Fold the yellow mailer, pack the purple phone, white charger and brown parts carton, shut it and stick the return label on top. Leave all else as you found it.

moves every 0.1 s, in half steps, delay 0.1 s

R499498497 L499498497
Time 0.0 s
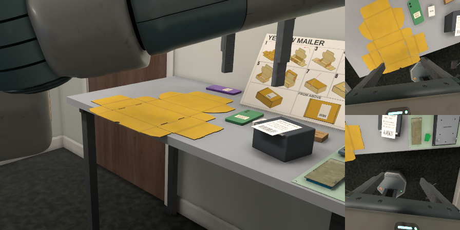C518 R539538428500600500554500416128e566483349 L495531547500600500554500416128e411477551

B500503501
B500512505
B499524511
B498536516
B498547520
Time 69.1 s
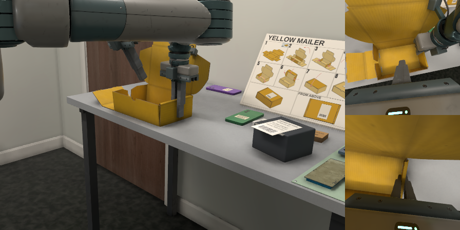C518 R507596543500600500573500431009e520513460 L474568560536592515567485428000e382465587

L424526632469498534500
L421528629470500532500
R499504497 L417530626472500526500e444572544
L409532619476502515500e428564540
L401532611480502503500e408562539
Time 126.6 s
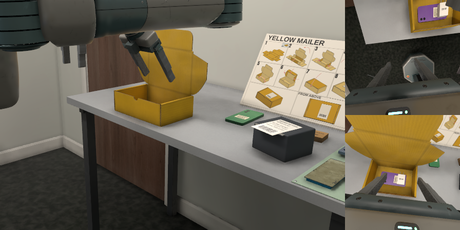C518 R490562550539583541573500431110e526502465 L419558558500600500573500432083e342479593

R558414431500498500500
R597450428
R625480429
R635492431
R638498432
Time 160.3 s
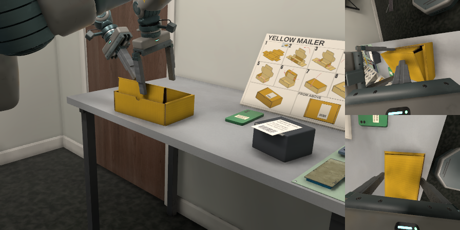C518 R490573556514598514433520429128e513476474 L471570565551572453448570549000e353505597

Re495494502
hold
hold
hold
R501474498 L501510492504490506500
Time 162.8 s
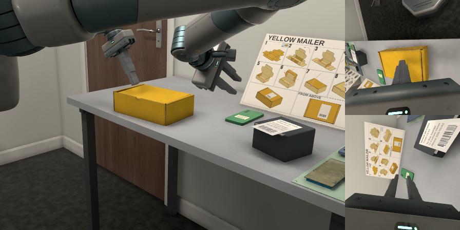C518 R548562511556552564466586461029e540490398 L470574562541585468433552553000e361493595

R503500499505498498500e506564470 L498490499
R506498494505500498500e506586460 L498490499
R515496486504500495500e501590454 L499490497502500501500
R513496488506500496500e499598455 L499490497
R506496494506498496500e493608459 L499490497e504502499
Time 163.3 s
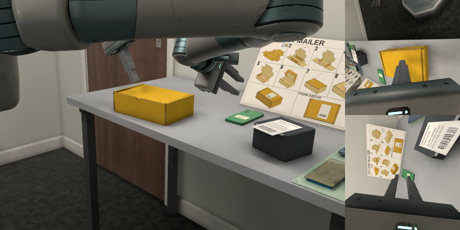C518 R550562510557549566467587463029e541501391 L470572562540586468433551553000e361492595

R506498496e490616463 L498490499e507492498
R515496486504500495500e482612460 L497488501e505490498
R518496485505500493500e479610463 L497490501501500503500e507488498
R512494489506500494500e476608472 L498490499
R511494493506500494500e473606480 L498490499
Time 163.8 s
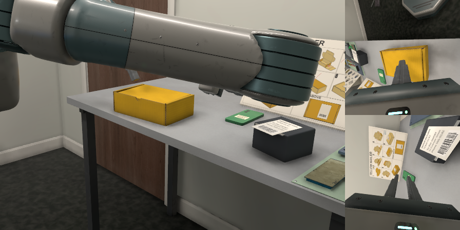C518 R553562508558545568470589466029e538528381 L470570562540586469432550553000e362490595

R515496486e467606480 L498490499
R516494484506500496500e458616481 L494490500503506499500
R516494484506500494500e449628488 L488492498508514496500
R519496481506502494500e439636491 L484492497512522496500
R522498480507502492500e437626497 L482494498515526495500
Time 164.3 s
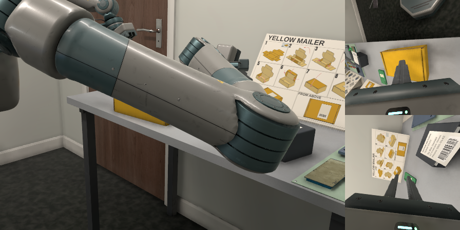C518 R555561507558542570473591468029e531546378 L469569562539587469435549558000e362489595

R523498478507504492500e439612500 L482494498515528495500
R522498480507502492500e444594502 L480496497515528495500
R521496482506502494500e450578504 L480494497515528495500
R519498481506502494500e455564501 L478494496517530495500
R514498486e467544503 L465490496527554490500
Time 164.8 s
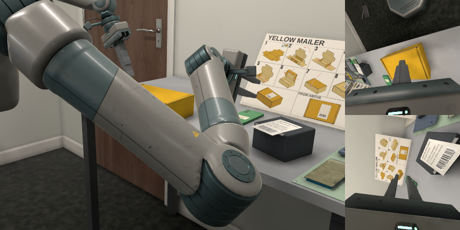C518 R560561503561536571476593472029e519568376 L466568562536589471450544574000e360488595

Re482524504 L449488495538582488500
L434486494548604485500
L430484494550614486500
L428482494549618488500e475492500
L428482494546622491500e477488498
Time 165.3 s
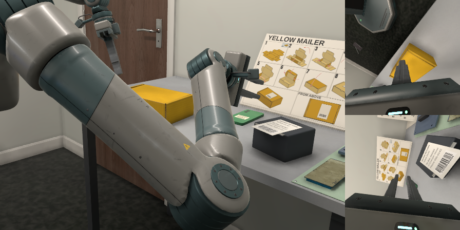C518 R562561501562534571478594474029e515573376 L453565561527594479519516597000e353487595

L428482494542624494500e480484497
L428484494540624495500
L428484494537624498500
L429482492534626499500
L428482494531626502500e482490498
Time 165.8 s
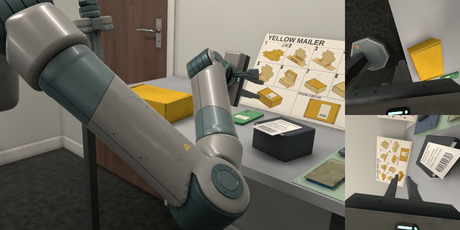C518 R562561501562534571478594474029e515573376 L439562560516598488589491545000e348485595

L426484493528628506500e484488497
L428484494525628509500e486488497
L429484492522626510500e486490497
L436484494518614510500e491492497
L444486495513598511500e490494499
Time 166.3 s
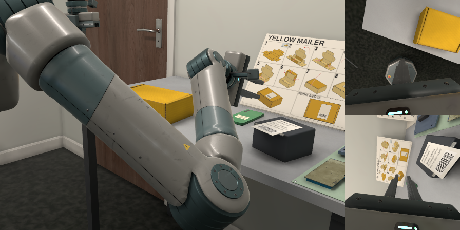C518 R562561501562534571478594474029e515573376 L425559558506600496593494463000e344483594

L462490495507566509500
L478494496504536506500
hold
hold
hold
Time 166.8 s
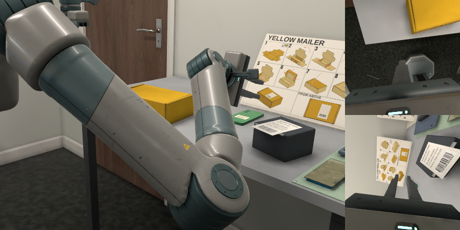C518 R562561501562534571478594474029e515573376 L419558558500600500573500431000e343482594

hold
hold
hold
hold
R497498501
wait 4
B499506491
B496517475
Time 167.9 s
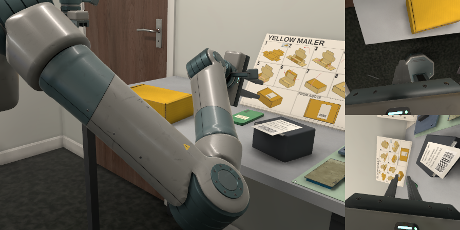C518 R562562502562534571478594474029e515574377 L419558558500600500573500431000e343482594

B494530458
R491492501 B492539446
B492544439
B492543439
L503500499 B493538445
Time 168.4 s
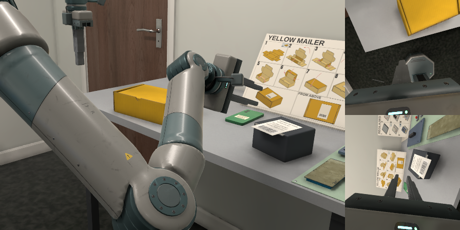C518 R554561478574534558473594479029e483574362 L425557560500600500559500419000e358482610

B494530456
B496518473
hold
hold
hold
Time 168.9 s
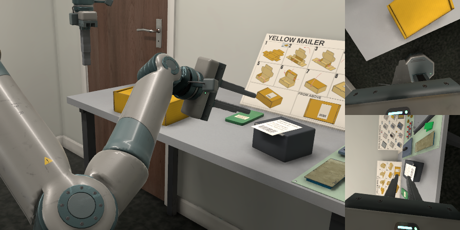C518 R549561465580534550471594481029e469574358 L429558560500600500550500413000e367482616

hold
hold
hold
hold
hold
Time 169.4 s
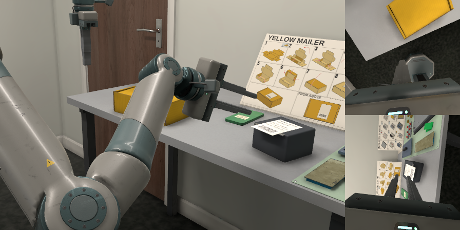C518 R549561464580534550471594482029e469574358 L429558560500600500550500413000e366482616

R499524504e468558536
R498550506e432610572
R497570508e405638596
R499568504e405620594
R497548501e434578568
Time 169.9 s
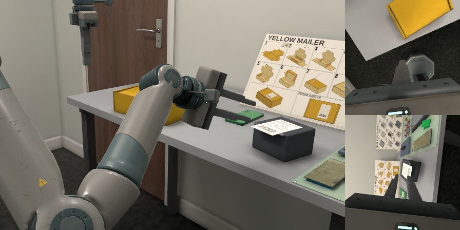C518 R549569466579534551471594482029e457592370 L429558560500600500550500413000e366482616

Re463542538
hold
R499500497500500500500
hold
hold
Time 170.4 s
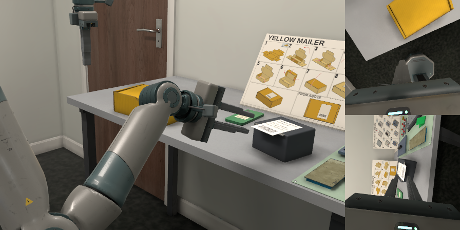C518 R549574466579534550471594481029e452596375 L429558560500600500550500413000e366482616

hold
R514514509e498510523
R531530520e496518541
R549540530e502520556
R558536535e512514557
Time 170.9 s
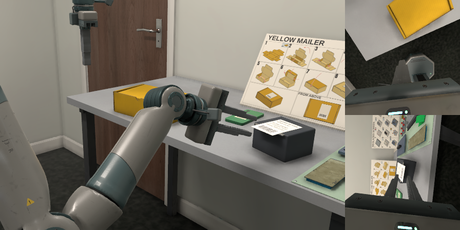C518 R553578468579534550471594481029e452599380 L429558560500600500550500413000e366482616

R558524535e524504553
R550510533e529496544
R533500520e524494528
R518494510500498500493e516494516
R503492503e508498507
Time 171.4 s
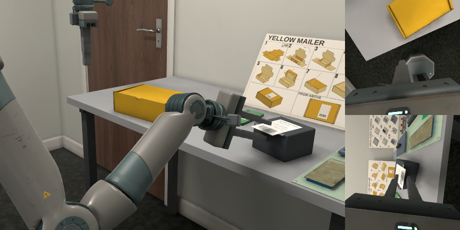C518 R563581474579534550471594481029e456599387 L429558560500600500550500413000e366482616

R498488499e506498502
R496488499500500500493e506498502
Re504498501
R498494499501500498494
R498496499
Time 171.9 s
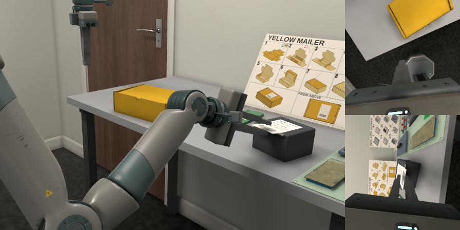C518 R563580474579534551471594481008e457598388 L429558560500600500550500413000e366482616

R498496499500500500497
hold
hold
hold
R499488497
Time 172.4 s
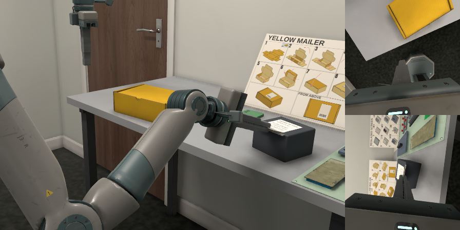C518 R563579474579534551471594481001e457598388 L429558560500600500550500413000e366482616

R497474497
R495454496
R491438495
R489420494
R485412499
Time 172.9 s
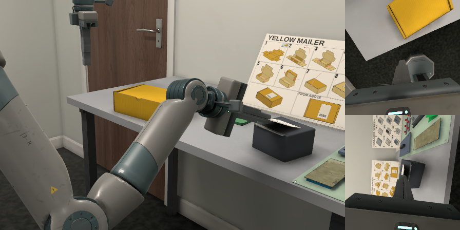C518 R562570474579534551471594481000e461595388 L429558560500600500550500413000e366482616

R472424532499494502500
R455442573497488503500
R441458607494484506500e541484576
R433464623494480506500e538486590
R430466626494480506500e534484595
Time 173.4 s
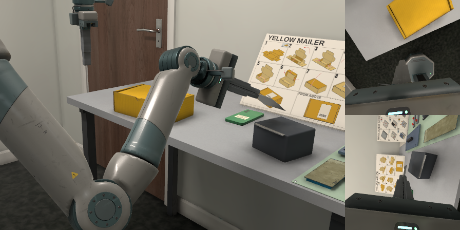C518 R553558488574538556470593477000e470590398 L429558560500600500550500413000e366482616

R430466626496478505500e533480594
R430466626496478505500e530476595
R430466626496478505500e527474597
R432466627496478505500e522472599
R433466623499478504500e517472595
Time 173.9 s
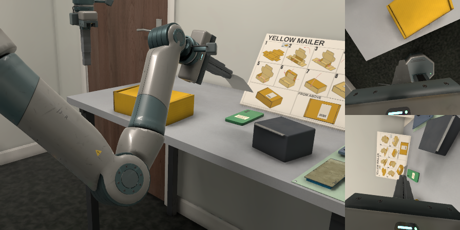C518 R540552513564542564471591470000e475587414 L429558560500600500550500413000e366482616

R441470607499480502500e511474582
R452476583499484502500e507480564
R469484551
hold
hold
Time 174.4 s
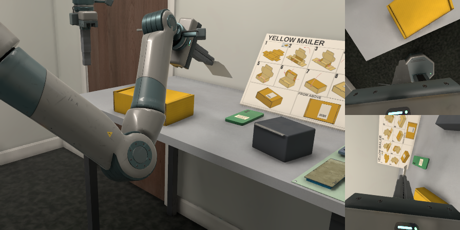C518 R530547532556544570473590465000e478582431 L429558560500600500550500413000e366482616

hold
hold
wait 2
R501498496
R502498494
hold
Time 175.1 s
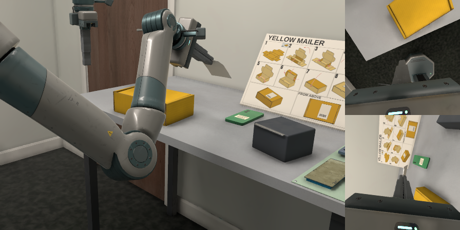C518 R530547532556544571473590465001e478582431 L429558560500600500550500413000e366482616

hold
hold
B499501500
B495506500
B488517500
B480529501
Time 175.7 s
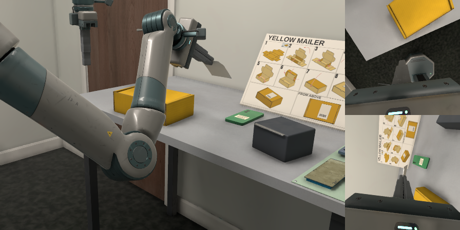C518 R530548532555544571473590466000e477582431 L429558560500600500550500413000e365482616

B473538501
B468545502
B465548502
B466547501
B469543501
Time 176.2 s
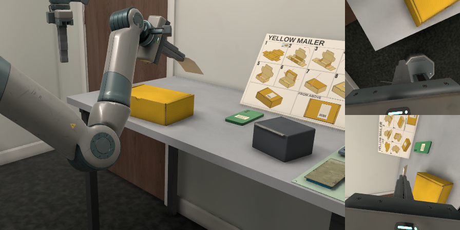C518 R505547544555544571473590465000e454582442 L404558571500600500550500414000e341482627

B474536501
B481526501
B490514500
hold
hold
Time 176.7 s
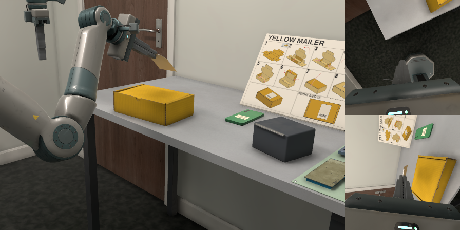C518 R486547553555544571474590465000e435582451 L384558580501600500550500414000e322482635

hold
hold
hold
hold
hold
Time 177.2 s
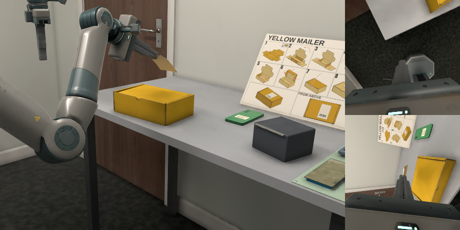C518 R487547552555544571473590465000e435582451 L385558580500600500550500414000e322482636

hold
hold
hold
hold
R497524501 L527500497499470497500
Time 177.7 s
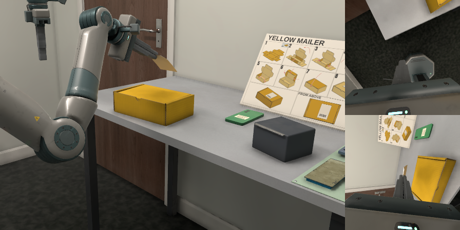C518 R487547552555544571473590465000e435582451 L385558580500600500550500414000e322482636

R499550504 L559502495495436496500
R498570506 L590506491491404495500e554498485
R498566506 L605508490489388494500e562496480
R497544503 L611508491487380493500e566494476
R496522501 L611506491487376493500e566498475
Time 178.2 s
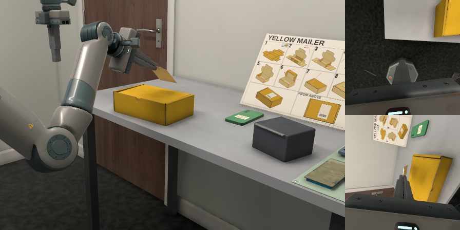C518 R487559554555544571473590465000e430588448 L403559579504600496592494460000e332481632

L613506491485376495500e564498474
L613506491482376496500
L615506492480376497500
L615506492479376499500
L615508492477376500500e567510466
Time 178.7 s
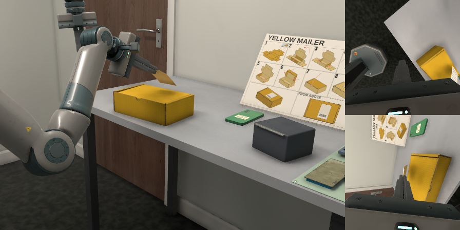C518 R486560554555544571473590465000e429588447 L427561577512599490587495548000e346481626

L615508492476376502500e569506461
L616506490473376503500e570508459
L615506492471378505500e568510456
L615506492470378506500
L615506492468378508500
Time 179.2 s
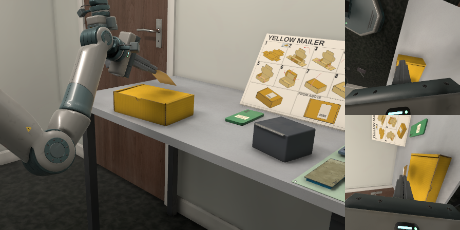C518 R486560554555544571473590465000e429589447 L451563576518597485516512598000e360483618

L615506492467378510500
L611508492467382510500
L600506493469394510500
L585504494472412507500
L554502496482442504500
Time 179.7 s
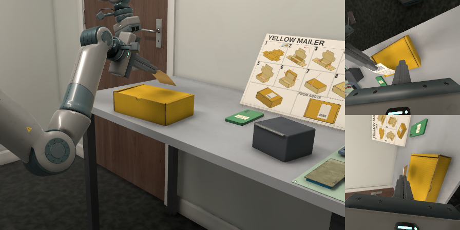C518 R486560554555544571473590465000e429589447 L472565575524595480445530578000e372486609

L527500497491470501500
hold
hold
hold
hold
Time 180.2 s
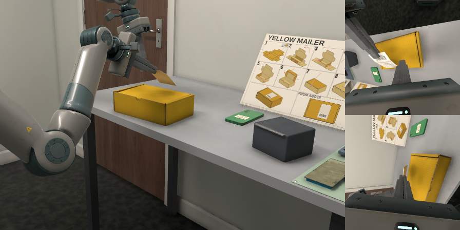C518 R486560554555544571473590465000e429589447 L477565574527594479431534564000e376488605

hold
hold
R497498501
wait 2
R497510501499500504500
R496522501496502505500
R492536497493502508500
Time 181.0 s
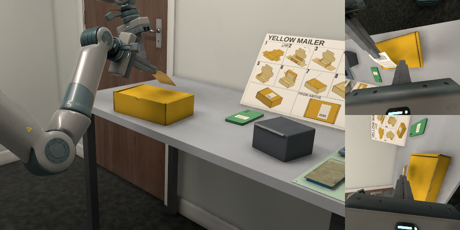C518 R486562554555545571472589465000e429589448 L477565574527594479431534564000e376488605

R490544492493502508500e486510497 L501498498
R489550488493500508500e482516490 L520506490505500498500
R488552485495500509500 L547518481511500498500
R488552485495500507500 L575536467518500496500
R490546486496500505500 L591550460524500498500
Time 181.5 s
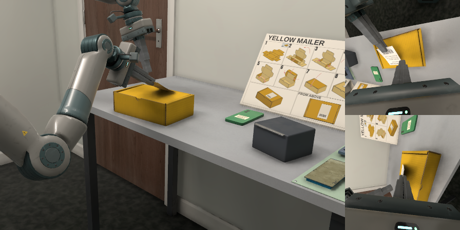C518 R484571553552551568467586461000e426591446 L482567573528594483432532565000e379488602

R493536489 L580560460523500502500
R494526494 L560564468519500507500
L532556482
L513542492
L503526499
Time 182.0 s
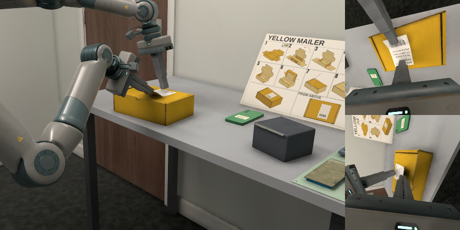C518 R484578551551553568466585460001e424594443 L496580566525597494431521569000e395500579

R496498501500500500512 L498518499503500499500
hold
R497498501
hold
R498496499
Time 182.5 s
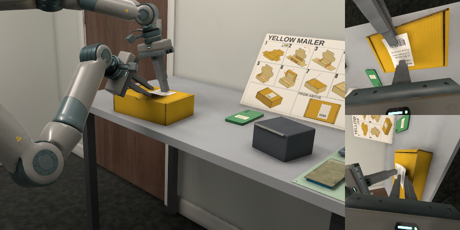C518 R483577551552553568466585460013e424594443 L496581566525597496431521569000e396501579

R489490488
R478478473 L496508499
R465464454e499502478 L495496496
R455450442500500500540e503500473 L491484490497500501500
R449428433500500500540e514490477 L475480470494500504500
